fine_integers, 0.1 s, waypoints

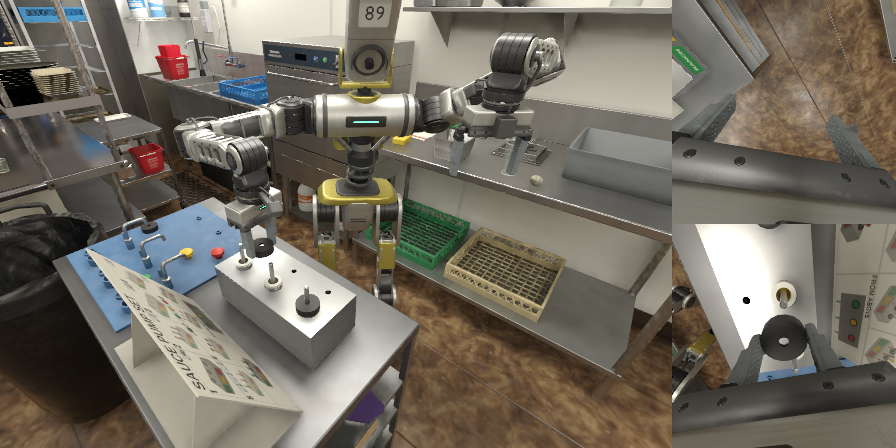R 476 -268 208, -1 0 -100, 77 -64 -1, 51. L 452 199 372, 0 0 -100, 0 100 0, 110. Base. Camera 1055 -130 646, -83 4 -55, 5 100 0
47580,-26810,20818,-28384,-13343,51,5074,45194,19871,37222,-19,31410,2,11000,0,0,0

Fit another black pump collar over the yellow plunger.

50087,-24747,19508,-27792,-14601,67,4089,45198,19931,37239,-19,31418,-11,11000,-10,1,-5
